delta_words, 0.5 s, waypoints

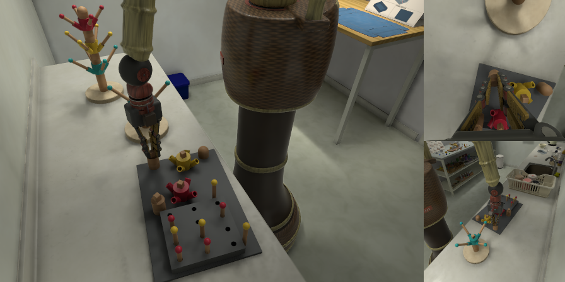R -194 620 681, 0 100 0, 82 0 57, 14. Base. Camera 697, 0 65 76, 100 1 0

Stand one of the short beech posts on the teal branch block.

R right 4 up 61 away 17 cw 2 close 14 B500500500
